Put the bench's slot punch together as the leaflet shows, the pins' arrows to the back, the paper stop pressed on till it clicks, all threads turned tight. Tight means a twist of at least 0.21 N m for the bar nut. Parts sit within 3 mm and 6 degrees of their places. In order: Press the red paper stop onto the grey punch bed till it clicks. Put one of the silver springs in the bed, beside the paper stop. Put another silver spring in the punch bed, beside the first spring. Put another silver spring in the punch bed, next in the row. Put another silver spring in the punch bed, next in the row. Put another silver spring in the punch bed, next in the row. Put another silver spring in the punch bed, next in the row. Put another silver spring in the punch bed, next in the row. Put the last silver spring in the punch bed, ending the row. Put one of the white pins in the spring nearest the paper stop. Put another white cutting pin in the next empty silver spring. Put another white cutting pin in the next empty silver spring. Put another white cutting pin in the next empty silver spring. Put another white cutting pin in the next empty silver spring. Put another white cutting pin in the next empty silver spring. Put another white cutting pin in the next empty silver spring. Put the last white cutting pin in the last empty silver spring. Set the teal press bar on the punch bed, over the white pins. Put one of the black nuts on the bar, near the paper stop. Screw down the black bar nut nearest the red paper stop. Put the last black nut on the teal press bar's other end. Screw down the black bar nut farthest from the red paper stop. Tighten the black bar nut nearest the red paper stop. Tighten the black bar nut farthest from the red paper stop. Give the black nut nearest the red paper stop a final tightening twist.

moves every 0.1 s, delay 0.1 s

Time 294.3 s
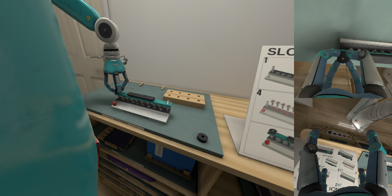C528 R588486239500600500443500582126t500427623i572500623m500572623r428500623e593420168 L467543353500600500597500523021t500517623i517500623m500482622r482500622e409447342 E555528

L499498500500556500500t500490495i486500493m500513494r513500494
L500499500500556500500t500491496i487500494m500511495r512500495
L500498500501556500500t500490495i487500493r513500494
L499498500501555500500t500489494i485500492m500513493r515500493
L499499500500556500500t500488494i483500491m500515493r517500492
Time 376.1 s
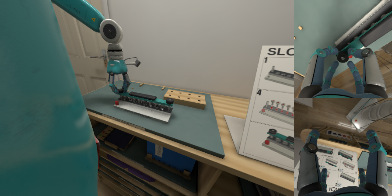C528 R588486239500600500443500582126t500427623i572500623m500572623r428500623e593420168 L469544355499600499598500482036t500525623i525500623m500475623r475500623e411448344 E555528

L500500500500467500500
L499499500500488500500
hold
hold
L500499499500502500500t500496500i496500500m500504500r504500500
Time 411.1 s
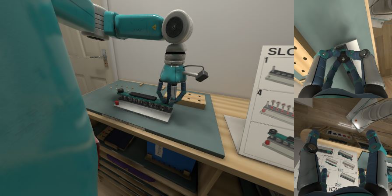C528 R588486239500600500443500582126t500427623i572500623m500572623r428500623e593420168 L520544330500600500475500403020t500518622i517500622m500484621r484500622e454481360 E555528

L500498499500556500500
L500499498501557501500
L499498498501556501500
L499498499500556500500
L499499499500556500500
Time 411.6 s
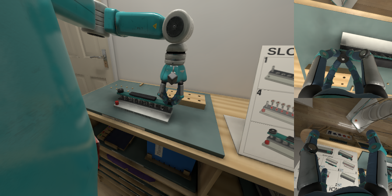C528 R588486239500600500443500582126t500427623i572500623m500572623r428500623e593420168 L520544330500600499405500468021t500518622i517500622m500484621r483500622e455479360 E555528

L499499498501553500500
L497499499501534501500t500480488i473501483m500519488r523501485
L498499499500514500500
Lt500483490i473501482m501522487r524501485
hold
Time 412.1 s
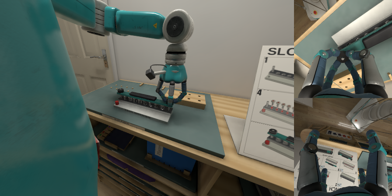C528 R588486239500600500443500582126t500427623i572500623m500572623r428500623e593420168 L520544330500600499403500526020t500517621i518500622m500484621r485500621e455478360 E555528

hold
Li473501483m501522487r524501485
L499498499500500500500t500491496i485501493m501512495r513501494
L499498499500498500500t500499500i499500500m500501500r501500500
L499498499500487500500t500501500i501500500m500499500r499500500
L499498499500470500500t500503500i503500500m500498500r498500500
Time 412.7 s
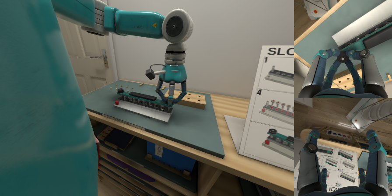C528 R588486239500600500443500582126t500427623i572500623m500572623r428500623e593420168 L520544330500600499401500517023t500519622i519500623m500482622r483500622e455479360 E555528

L499497499500457500500t500503499i503500499m500498499r498500499e501498500
L499497500499453500500
L499498500499452500500m500499499
L498498499500452500500t500499500
L499498499500452500500t500500501i502500501m500497501r497500501
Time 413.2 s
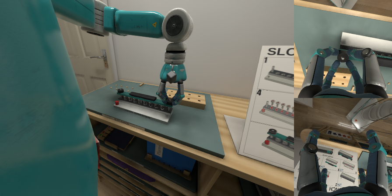C528 R588486239500600500443500582126t500427623i572500623m500572623r428500623e593420168 L520543330500600500422500437028t500522621i522500622m500480621r481500621e455479360 E555528

L500499500500453499500t500502501i502500501m500496501r495500501
L500500500500452499500t500502501r496500501
L499500500500452500500t500502501m500497501r497500501
L499500500499453500500t500502501i501500500r498500501
L499500500499452499500
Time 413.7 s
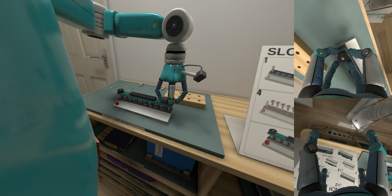C528 R588486239500600500443500582126t500427623i572500623m500572623r428500623e593420168 L520544330500600500499500400034t500524623i524500623m500476622r476500623e454482360 E555528

L499500499500462499500i501500500
L499499499500482500500r499500500
Lt500501500
L500499500
hold
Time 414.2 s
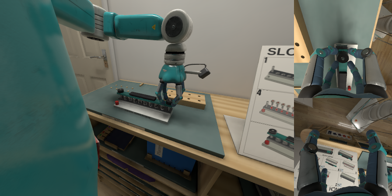C528 R588486239500600500443500582126t500427623i572500623m500572623r428500623e593420168 L520544330500600500533500405036t500525623i525500623m500476623r475500623e454483360 E555528

Lt500492500i492500500m500507500r508500500
L499499499500502500500t500496499i497500499m500503499r504500499
L499499499500505501500t500490496i485500494m500515494r516500494
L500499499500507501500t500496500i496500500m500504500r505500500
L500498499500518501500t500502501i501500501m500498502r499500501
L500498499500538500500t500492497i488500495m500511496r512500495
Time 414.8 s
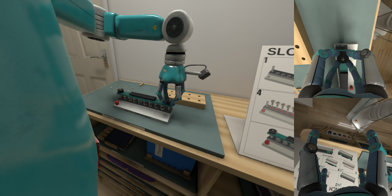C528 R588486239500600500443500582126t500427623i572500623m500572623r428500623e593420168 L520544330499600500524500403025t500519623i519500622m500481622r481500623e455482360 E555528

L499499499501552500500t500483490i474500484m500525484r526500484
L500499499501556500500t500478486i469500477m500531477r531500477
L500498499500557500500i470500479m500529480r529500479
L499497499500557500500i471500480
L499497499501559500500e503492500
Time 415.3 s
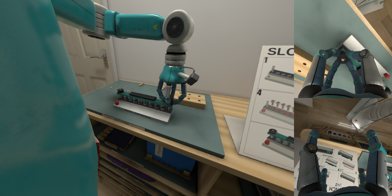C528 R588486239500600500443500582126t500427623i572500623m500572623r428500623e593420168 L520544330499600500445500417021t500517621i518500621m500483621r483500622e455481360 E555528

L501498498501559500500t500482488i468500477m500529479r526500481
L500497498501559501500t500482489i470500479r527500481
L500498499500559501500
L500498499500548500500
L501498498500524500500t500484490m500531478r528500480
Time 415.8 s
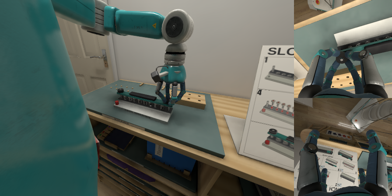C528 R588486239500600500443500582126t500427623i572500623m500572623r428500623e593419168 L520544330500600500401500515020t500515620i518500621m500482621r484500621e455478360 E555528

hold
Lt500483489m500529480
hold
Lt500491496i484500492m500516492r516500492
L499497499t500499500i499500500m500501500r501500500
L498491499500497499500t500501500i501500500m500499500r499500500
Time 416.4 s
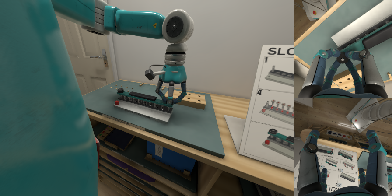C528 R588486239500600500443500582126t500427623i572500623m500572623r428500623e593420168 L520544330500600501403500526020t500516621i517500621m500483621r484500621e455478360 E555528

L495480501500488500500t500502500i502500500m500498500r498500500
L485477506500475500500t500503499i503500499m500498499r498500499
L470487514500461500500t500505501i505500501m500496501r495500501
L461495519500452500500t500505501i505500501m500495501r494500501
L461498519499450500500t500505502i504500501r495500501
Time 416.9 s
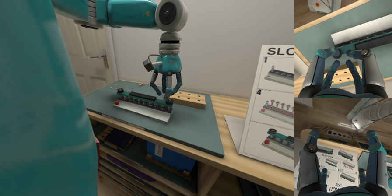C528 R588486239500600500443500582126t500427623i572500623m500572623r428500623e593420168 L511537334500600501402500481029t500521621i521500622m500479622r480500622e442471360 E555528

L465499517499450499500i503500501m500497501r496500501
L466499516500449500500m500498501
L467499516500449500500m500498501
L467499516500449500500t500501500
L466499516499449500500i501500500
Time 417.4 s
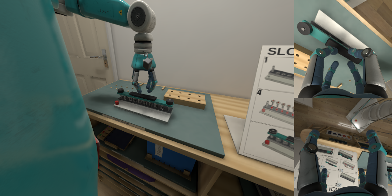C528 R588486239500600500443500582126t500427623i572500623m500572623r428500623e593420168 L493537343499600500458500409036t500525623i525500623m500475623r475500623e423461354 E555528

L465499517499450500500
L463499518500451500500
L462499518500454500500
L467501516500463499500
L477506511500474500500
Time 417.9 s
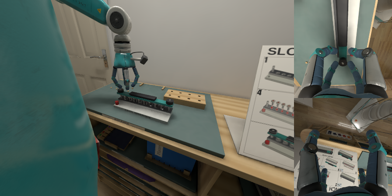C528 R588486239500600500443500582126t500427623i572500623m500572623r428500623e593420168 L473537353499600500544500410038t500525623i526500623m500475623r475500623e410448343 E555528

L486507507500485500500
L494504503500494500500
hold
hold
hold
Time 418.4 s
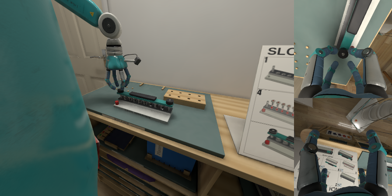C528 R588486239500600500443500582126t500427623i572500623m500572623r428500623e593420168 L468540355499600499561500420038t500525623i526500623m500475623r475500623e409447342 E555528

L501507499
L501514499
L500510500
hold
hold
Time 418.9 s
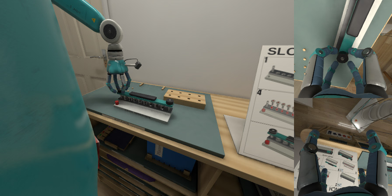C528 R588486239500600500443500582126t500427623i572500623m500572623r428500623e593419168 L469544355499600499560500420038t500526623i526500623m500475623r475500623e411449344 E555528

hold
L499499500500501500500t500497500i496500500m500504500r504500500
L500499500500503500500t500489500i489500500m500512500r511500500
L500499499500506500500t500491500i491500500m500509500r509500500
L500499499500510500500t500494498i490500496m500511496r510500496
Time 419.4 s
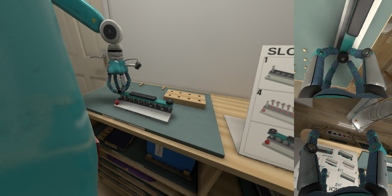C528 R588486239500600500443500582126t500427623i572500623m500572623r428500623e593420168 L469544355499600499558500418026t500520623i520500623m500480624r480500624e411449344 E555528

L499499500500525500500t500487492i479500488m500522487r522500487
L499499500501540500500t500478486i468500478m500533476r532500477
L500498499501548500500t500478486i467500477m500533476r532500477
L500497499501550501500i469500478m500531478r530500479
L500497499500551501500
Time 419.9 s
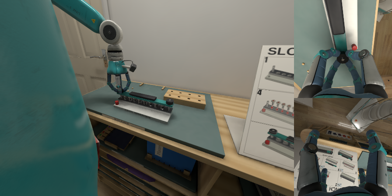C528 R588486239500600500443500582126t500427623i572500623m500572623r428500623e593419168 L469544355499600500501500400020t500517622i517500622m500484622r484500622e411449344 E555528

L500497499500551500500
L501498498500552500500m500530478
L502497497501552500500i465500475r525500482
L501498497500552500500i467500477r527500481
L500498498500549500500
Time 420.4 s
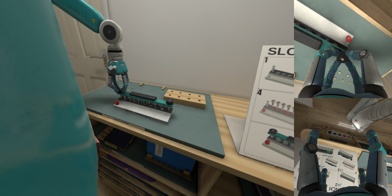C528 R588486239500600500443500582126t500427623i572500623m500572623r428500623e593419168 L469544355499600501422500437020t500517621i518500622m500483622r484500622e410449343 E555528

L500498498500533500500i468500478m501531478r530500479
Li466500476m501530479r527500481
Lm501530478
L499498498m501530478r528500480
Lm501530478
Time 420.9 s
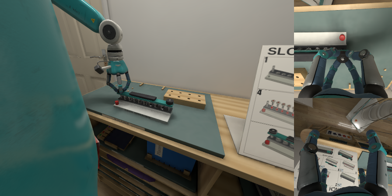C528 R588486239500600500443500582126t500427623i572500623m500572623r428500623e593419168 L469544355500600501405500470020t500517621i518500622m500484622r485500622e410449343 E555528

Lt500484491i474500484m501524485r523500486
Lt500494497i490500496m500509496r508500496
L499495498t500501500i501500500m500499500r499500500
L499485498500498500500t500502500i502500500m500498500r498500500
L499475499500492500500t500503500i503500500m500498500r498500500
L496469500500479500500t500506500i505500500m500494500r494500500
L493469503500466500500t500515501i514500500m500485500r484500500
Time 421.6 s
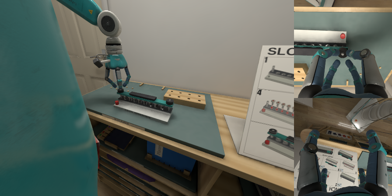C528 R588486239500600500443500582126t500427623i572500623m500572623r428500623e593420169 L468535355500600501410500456027t500521622i521500623m500480622r481500622e409443340 E555528

L490473506499460500500t500515502i515500501m500484501r483500501
L487478508499459500500
L485483509500460500500t500506500
L484485509500460500500i503500500m500497500
L483486510500459499500t500501500r498500500
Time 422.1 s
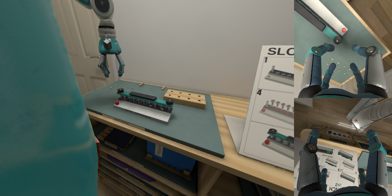C528 R588486239500600500443500582126t500427623i572500623m500572623r428500623e593420168 L462524360499600501464500407058t500536623i536500623m500464623r465500623e405435332 E555528

L482486510500459499500
L481485511499460500500
L481484511499461500500e496492488
L482485511500468500500
L484487509500477500500
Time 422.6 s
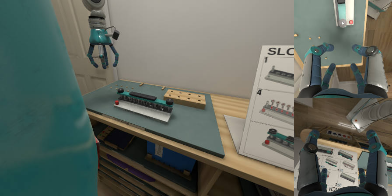C528 R588486239500600500443500582126t500427623i572500623m500572623r428500623e593420168 L453517365499600499530500405059t500536623i536500623m500464623r463500623e404430325 E555528

L490492505500487500500
hold
hold
hold
hold
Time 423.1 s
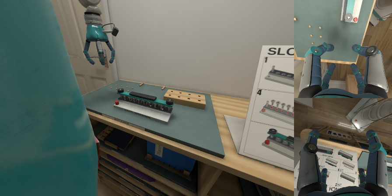C528 R588486239500600500443500582126t500427623i572500623m500572623r428500623e593420168 L450515367499600499545500411059t500536623i536500623m500464623r463500623e403428323 E555528

hold
hold
hold
hold
hold
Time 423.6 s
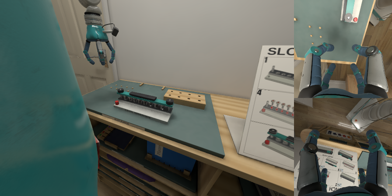C528 R588486239500600500443500582126t500427623i572500623m500572623r428500623e593420168 L450515367499600499545500410059t500536623i536500623m500464623r463500623e403428323 E555528

done
